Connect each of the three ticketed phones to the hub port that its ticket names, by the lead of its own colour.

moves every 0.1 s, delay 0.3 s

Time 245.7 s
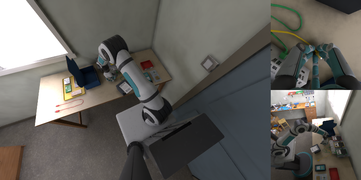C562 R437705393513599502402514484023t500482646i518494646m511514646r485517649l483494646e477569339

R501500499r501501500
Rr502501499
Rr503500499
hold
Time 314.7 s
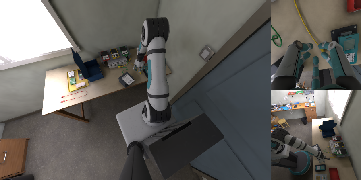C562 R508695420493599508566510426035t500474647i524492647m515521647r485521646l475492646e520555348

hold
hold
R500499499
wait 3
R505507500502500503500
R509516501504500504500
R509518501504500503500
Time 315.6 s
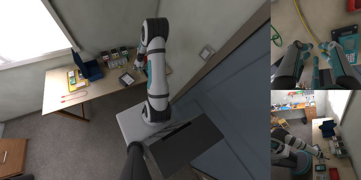C562 R508695420493599508566510426035t500474647i524492647m515521647r485521646l475492646e520555348

R506514501503500502500
R503512500
R500511499
R500507499
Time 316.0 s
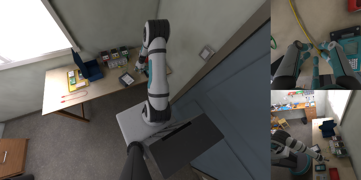C562 R511702421489599513566517427035t500474647i524492647m515521647r485521646l475492646e522559351

hold
hold
Rm501500500
R500499499
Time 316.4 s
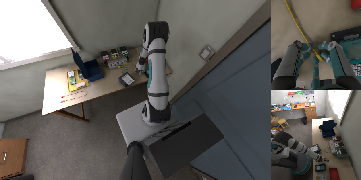C562 R511705421488598513566517427035t500474647i524492647m514520647r485521646l475492646e522561353

hold
Rt500502500i498501500m499499500r501499500l501500500
Rt500505500i495502500m497496500r503496500l504501500
Rt500505500l508503500
Rt500505500i495502500m497496500r503496500l504502500
Rt500505500i494502500m497496500r503496500l505502500
Rt500505500m497496500r503496500l504501500
Rt500504498i495501497m496495497r503496497l506502497
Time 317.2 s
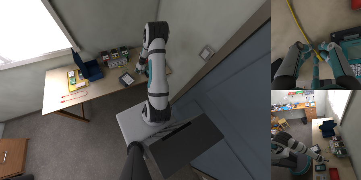C562 R511705421488598513566517427027t500479647i520494647m513517647r487518647l480493647e522561353

Rt500507496i490503494m493491494r507491494l511503495
Rt500501500i499500500m498499500r502498500l501500501
Ri502499502m498501501r502500501l498499502
Rt500497502
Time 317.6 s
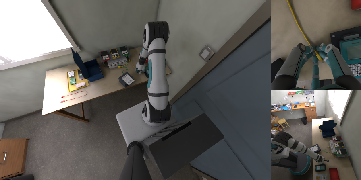C562 R511705421488598513566517427018t500484646i514495646m511513646r489514646l485495645e522561353

Rt500499501m497501500r503501500
Rr504500500
R501499498m496501499r504500500
R502497493500501500500r504500499
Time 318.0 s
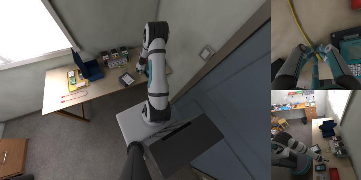C562 R511705421488598513566517427017t500484646i514495646m511513647r488513647l485495646e522561353

R503496487499503499500m495501499r505500499
R504496484499504499500
R505497482499504499500r505500498
R508497479498504499500m495499498
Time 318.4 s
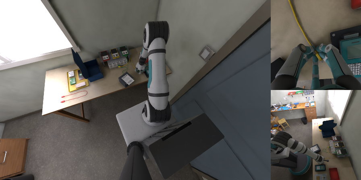C562 R511705419489599513565517426018t500484647i515495646m511513647r489513648l485495646e523560352

R511499475497504498500m494499498r506499497
R512499473498505498500
R512499473498505499500m494499498
R512499474498505499500r506498498
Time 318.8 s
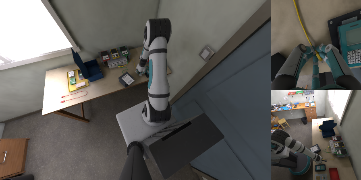C562 R514704411491599511561514422018t500484647i515495646m511514647r489514647l485495646e523555348

R512500474497505498500m493499498
R511500475497505498500r507498497
R510500476498504499500m493498497
R507499485499502499500
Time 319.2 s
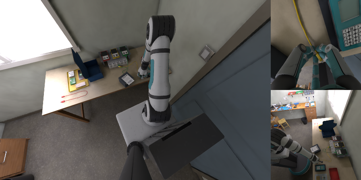C562 R519704399494599509555510417018t500484647i515495646m511514647r489514647l485495646e525551345

hold
Rm492499497r508498497
R500500499
hold
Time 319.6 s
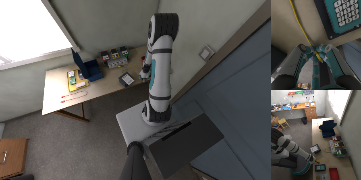C562 R522704392496600506551508414017t500484647i515495646m511513647r489513647l485495646e526549343

hold
R505500491499501500500m492498497
R509501482498502499500r509498497
R511501478497502498500t500500499m491498497
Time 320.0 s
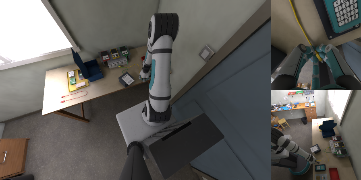C562 R522704392496600506551507414017t500484647i515495646m510513647r489513647l485495646e526550343

R510501478497502498500
R508503482498502499500
R506504486498502499500
R506505490r510498497
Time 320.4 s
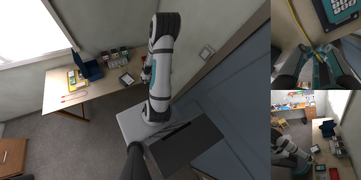C562 R526704384498600503549503413017t500484647i515495646m510513647r490513647l485495646e527548342

R505506491499501499500t500498500i503499500m492500496r508500497l498499500
R504504494t500493500i506498500m494504497r506504497l494498500
Rt500489500i509497500m497508497r503508497l491497500
Rt500484500i511497500m500512497r500512497l489497500
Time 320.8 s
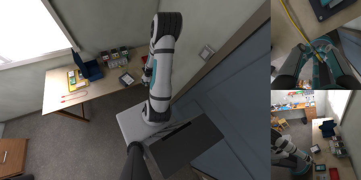C562 R528706380499600501547501412017t500484646i515495646m510513647r490513647l485495646e528548342

R500499499t500484501m501512498r499512498
Rt500486502m502510499r498510499
Rm502507500
Rt500494502m501505501r499504501
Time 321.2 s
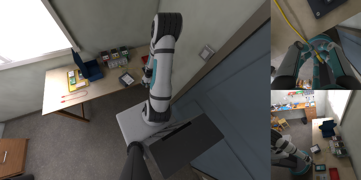C562 R529707378500600500547500412029t500477644i522493646m511519645r489519645l477493646e528549343

Rt500498501m504497502r496497502
R500498500t500500501m504495502r496496502
Rt500501502m503495502r497495502
R500498499t500502501m501497501
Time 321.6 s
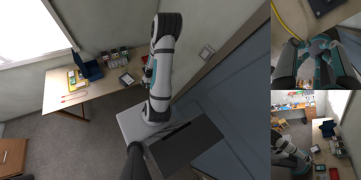C562 R529707378500600500547500412050t500465646i527491646m513529644r487529644l473491646e528549343

R501498499t500502501
R501498499t500503500
R501498499t500503499
R500497499t500503499
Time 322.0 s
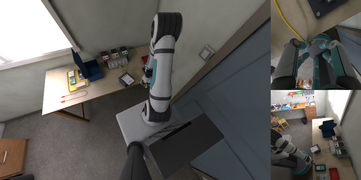C562 R529707378500600500547500412046t500467647i527491646m517524646r483524647l472491646e528549342

R500497499
hold
hold
hold
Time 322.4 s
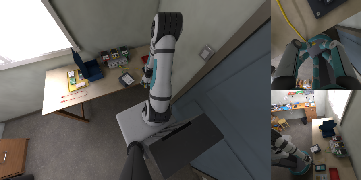C562 R529706378500600500547500412043t500470647i527491646m517524646r483524647l472491646e528548342

hold
hold
R497491505501497501500t500503500i497501500m498497500r502497500l503501500
R494484512503494502500t500505500i496501500m497496500r503495500l504501500
R490485519504492503500t500505500l504501500
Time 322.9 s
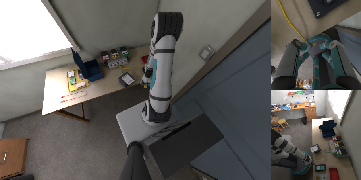C562 R529706378500600500547500412042t500471647i527491646m517524646r483524647l472491646e528548342

R487491524504492503500t500505500i496501500m497496500r503495499l504501500
R485495527504493503500t500504500i496501500m497496500l504501500
R485497527504493503500t500503499i496501499m497496499r503496498l504501499
R488502520503495502500t500511494i485505492m490487491r510486491l516505492
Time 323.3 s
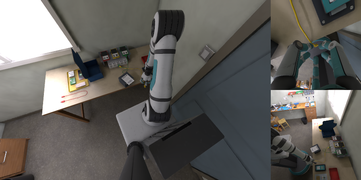C562 R525701385497600504554505416033t500475647i524492646m515520647r486519647l476492646e527546340

R493507512502497502500t500501500i499501500m500499500r500500501l501500500
R497511505t500505498i493502497m496494497r504495497l507502497
R500512502t500508496i489503494m493491494r506492494l511504494
R501508499501500500500t500497502i504498503m503504503r497505503l495499503
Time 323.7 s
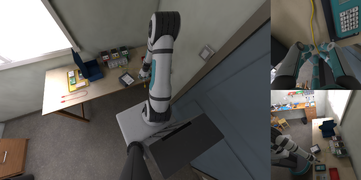C562 R519701395493599508561511422014t500483644i515495643m508512643r492511642l485495643e525549343

hold
Ri509498505m506508505
hold
hold
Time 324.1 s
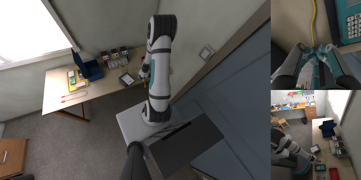C562 R519705396492599509562512422012t500484644i513495643m508511643r492511643l487496643e525551345

Rt500499500
hold
hold
hold
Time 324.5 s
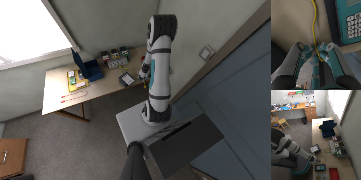C562 R519705396492599510562512422025t500480647i519494646m512516647r488517647l480494647e525551345

hold
hold
R499501500497500498500t500501500i499500500m499499500r501499500l501500500
R499502501494500496500t500504500i496501500m497496500r503496500l505501500
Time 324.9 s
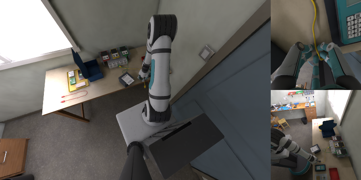C562 R519705396492599510562512422026t500479646i519494646m512517647r488517647l480494647e525551345

R500502501494500495500t500505500i495501500r503495500
R501502501496500496500t500505500i495502500m497496500r503495500l505502500
Rt500505500i495502500m497496500r503496500l506502500
Rt500501499i498501499m499498499r501499499l502501499
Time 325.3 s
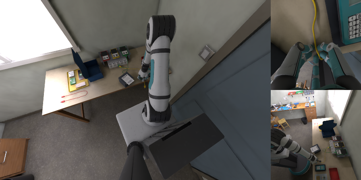C562 R519706396495600505562507422023t500480647i519494647m511516647r489516647l481494647e524553346

R500501500500500500500t500504498i494502497m496494497r505494497l507502497
Rt500507496i490503494m493491494r508491494l511503494
Rt500509496i488504493m492489493r509489493l512504493
Ri491503495m493491494r507491494
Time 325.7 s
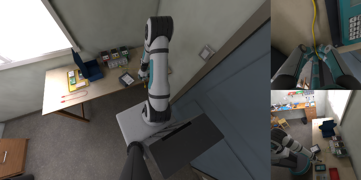C562 R519706396499600501562502422013t500486646i513496646m509511647r491511647l487496647e523554347

Rl508503495
hold
hold
R499498504
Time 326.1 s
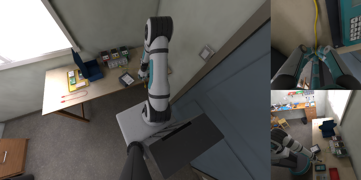C562 R519706396499600501562501422005t500489645i508497644m507508645r494508645l491497645e523554347

R497498510
R496498514
R495499516
R495500516
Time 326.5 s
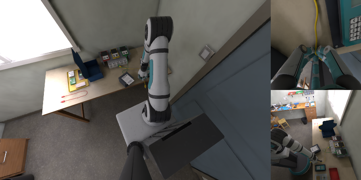C562 R518706398499600501562502422005t500489645i508497644m507508645r494508645l491497645e523554348

R495500515
R497499509
R500499503
hold
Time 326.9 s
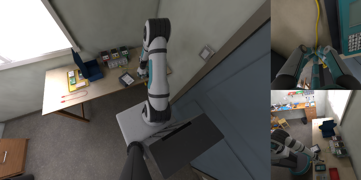C562 R516706404499600501562501422005t500489645i508497644m507508645r494508645l491497645e522557350

hold
hold
Rt500503498i496502497m495494495r505494495l506502496
R500499500t500495500i505499500m501502498r499502498l496499499
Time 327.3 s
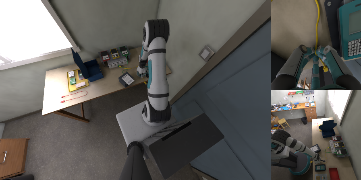C562 R516706406499600501562501422006t500489645i508497644m507509645r494508645l491497645e521558351

Rt500486502i515495503m508511501r492511501l486496502
Rt500483502i519494503m510514502r490514502l483495502
Rm509513502r491514502
Rm505507501r495507501l492497501
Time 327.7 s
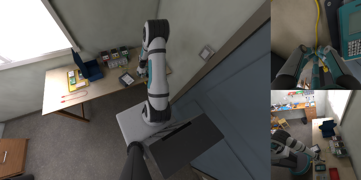C562 R516706406499600501562502422010t500486645i510497643m508510645r492510645l489496644e521558351

Rr497504501
hold
Rm501501501
hold
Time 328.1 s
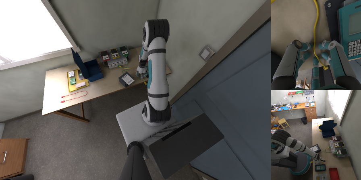C562 R516706406499600501562502422040t500471647i526491646m517523646r484523646l474492646e521558350

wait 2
R501499499r499502500
R501498499
R502494496501500501500r499501500
R503488492503502502500m499500500r500499500
R505486486504504503500r501499500
R508490481503505503500r501499500
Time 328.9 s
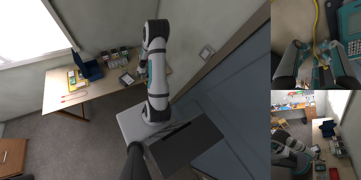C562 R516706406499600501562502422043t500471647i527491646m517523647r483524647l473491647e522557349

R509495478502505502500
R509498476502505501500
R509499475502505501500
R509500476501505501500
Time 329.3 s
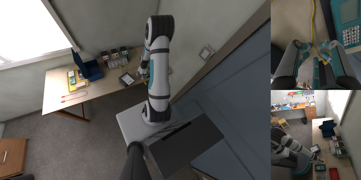C562 R518701400495600506557508418042t500471647i527491646m517523647r483524647l473491647e524550344

R507500482
R504500491500501500500
hold
hold
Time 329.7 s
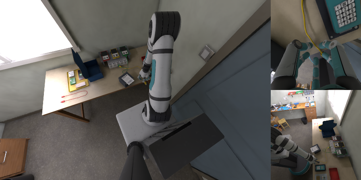C562 R522701390494599509551510415042t500471647i527491646m517523647r483523647l473491647e526547340

hold
hold
R502501500502498503500
R503503500504496506500
R504504500504494507500
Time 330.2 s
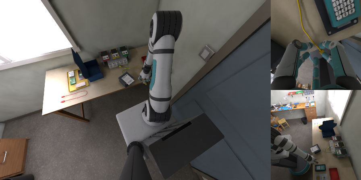C562 R522701389495599509551510415042t500471647i527491646m517523647r483523647l473491647e527547340

R504505500504494507500
R503506500504494507500
R503507500504495506500
R502507500504496505500
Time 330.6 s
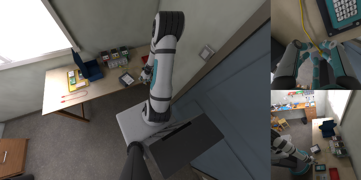C562 R523703389486598513555518419042t500471647i527491646m517523647r483523647l473491647e531548341

R501507499503497504500
R501504499502499503500
hold
hold
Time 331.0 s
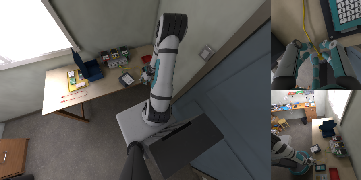C562 R524706390477596517558527423042t500471647i527491646m517523647r483523647l473491647e534551344

Ri502501502
hold
Ri503501502
Ri503501502
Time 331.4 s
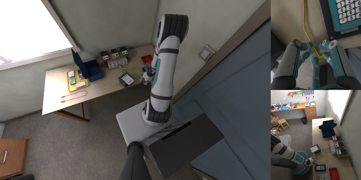C562 R524706390475595518558529424042t500471647i526491645m516523647r483523647l473491647e535551344

hold
Ri504501503
R500501498501502501500
R502501496503505501500t500502500i502501502m499498500r501499500l501501500
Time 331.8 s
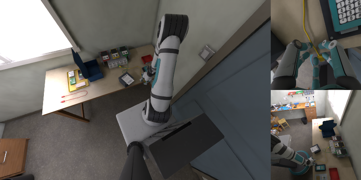C562 R524706390476595518558530424042t500471647i526491646m516524647r483523647l473491647e535551344

R502502496503505501500t500505500i498502501m497495500r503496500l505502500
R502501497t500505500i495504500
R502501497t500506500m498497500r503496500l505501500
R501501496t500502499i497504499m497497498r502497499l503501499
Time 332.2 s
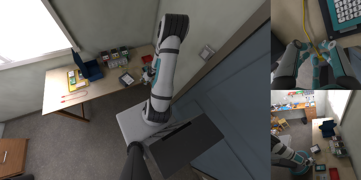C562 R524706389476594522554532423040t500472647i525489647m516523647r483523647l474491647e536550344

Rt500506498i493505497m494493496r506493497l507502497
Rt500508496i489507494m490489493r509490494l511504494
Rt500509496i489506494m490489494r509490494l511504495
Rt500497501i505500502m498502501r502501500l496499502
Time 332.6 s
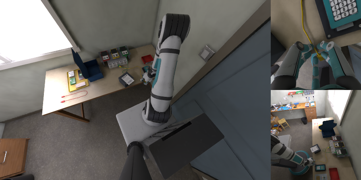C562 R525706389476594524553533422032t500478646i520490647m515519647r484519647l479493646e536550343

Rt500494503r502503501
Rt500493504m498505502r503504502
Rt500495503m497504501r504503501
Rt500492502i509497503m499507501r502506501l495498501
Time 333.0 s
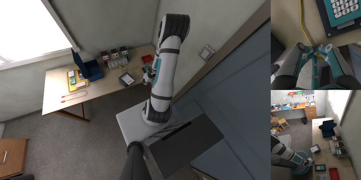C562 R525707389476594523553533422023t500483644i514495643m514514646r484514646l485495644e536550344

R501499500501501501500t500490501i514496503m502510500r500509500l493497501
R501499500502503502500t500491499i515495502m502510499r500509499
R500500500503504502500t500498499i513496502l496499500
R500501500504504502500t500502499i509498501r500503499
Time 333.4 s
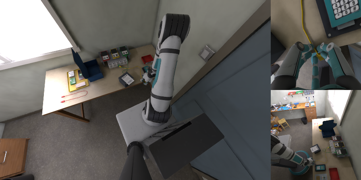C562 R525706389476594523553533422034t500474648i519493645m515520648r485520648l478493646e536550344

R500501500504504502500m500500499r499500499
R501500500504504502500i504500501m500496500r499497500
R501500500503502502500i502501501r499496500
hold
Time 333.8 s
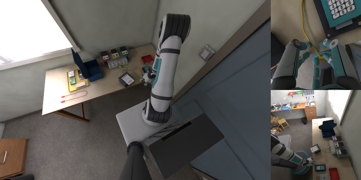C562 R525706389474592529548538421046t500470647i531489646m517528647r484527647l473491646e537551344

Ri499501501m500498500
Ri498501501
Ri498502501
Ri497502500
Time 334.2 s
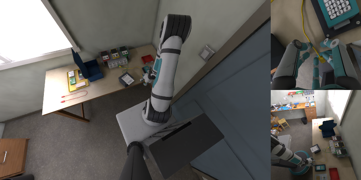C562 R525706390473591533545542421042t500471647i532490647m517524647r483524647l473491646e538551344

Ri497502500
Ri496502499
R500501498
Ri496502499
